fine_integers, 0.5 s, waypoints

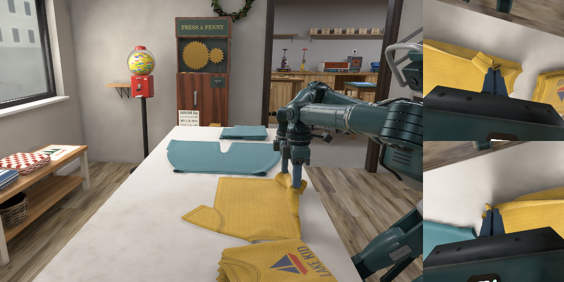R 444 -141 865, -3 0 -100, -1 100 0, 3. L 445 130 926, -3 0 -100, -1 100 0, 3. Base. Camera 607 1013 1296, 10 -96 -27, -99 -10 0
44417,-14122,86500,187,-31121,61,290,44488,13020,92631,111,-31079,-65,316,0,0,0

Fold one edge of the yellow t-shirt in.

46745,-14086,85620,186,-29437,79,13,50553,13042,90013,-917,-29942,-148,0,-14,1,-1
